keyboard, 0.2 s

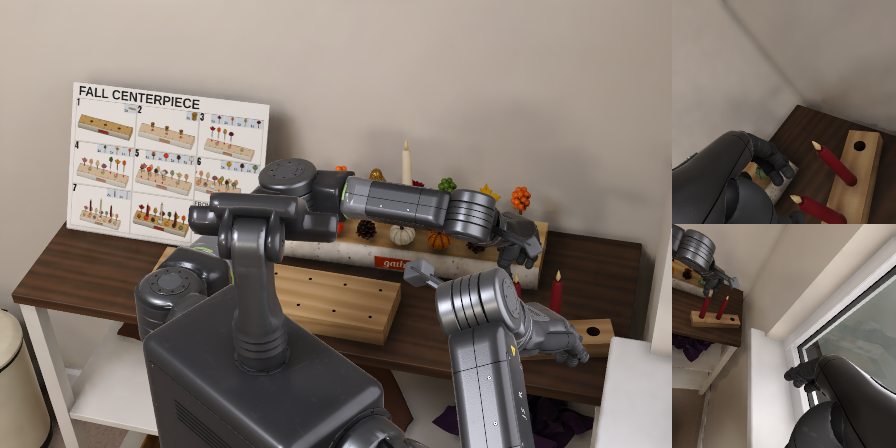R 163 987 907, 0 100 0, 72 0 69, 96, tips 15 -12 123, 21 106 124, 4 106 125, -13 107 122, -28 104 102. L 229 1256 1392, 5 100 7, -65 8 -76, 33, tips 15 -23 124, 24 -71 126, 7 -71 125, -10 -40 66, -21 -39 59. Base. Camera 1446, -4 63 77, 100 6 0

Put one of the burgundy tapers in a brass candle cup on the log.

L> f15 x9 thumb 0 -1 0 index 0 1 0
